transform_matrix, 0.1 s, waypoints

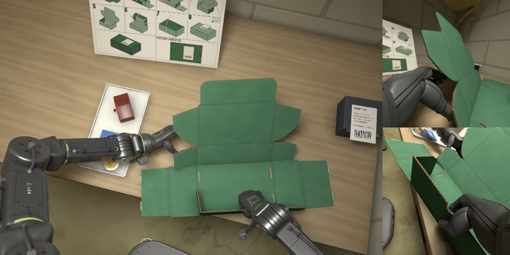R 386 -133 850, -19 -8 -98, 71 68 -19, 0, tips 15 31 103, 16 42 104, 3 38 102, -10 37 100, -23 40 91. L 503 92 874, 5 -84 -54, -94 14 -31, 77, tips 10 5 105, 18 -85 105, 3 -85 105, -10 -85 102, -23 -84 88. Base. Camera 194 -38 2043, 30 12 -95, 37 -93 0
right matrix: -0.678 0.711 -0.188 0.386 0.732 0.677 -0.077 -0.133 0.072 -0.190 -0.979 0.850; gripper: 0.000; thumb: 0.015 0.031 0.103; index: 0.016 0.042 0.104; middle: 0.003 0.038 0.102; ring: -0.010 0.037 0.100; little: -0.023 0.040 0.091
left matrix: -0.339 -0.939 0.052 0.503 -0.520 0.141 -0.842 0.092 0.784 -0.313 -0.536 0.874; gripper: 0.077; thumb: 0.010 0.005 0.105; index: 0.018 -0.085 0.105; middle: 0.003 -0.085 0.105; ring: -0.010 -0.085 0.102; little: -0.023 -0.084 0.088
base: 0.000 0.000 0.000

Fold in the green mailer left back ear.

right matrix: -0.678 0.710 -0.192 0.385 0.732 0.677 -0.081 -0.134 0.072 -0.196 -0.978 0.841; thumb: 0.018 0.061 0.086; index: 0.017 0.027 0.096; middle: 0.004 0.034 0.100; ring: -0.009 0.038 0.100; little: -0.023 0.039 0.091
left matrix: -0.330 -0.942 0.058 0.503 -0.522 0.131 -0.843 0.092 0.786 -0.308 -0.535 0.873; gripper: 0.078; thumb: 0.015 0.007 0.104; little: -0.023 -0.085 0.088
base: 0.000 0.000 -0.001
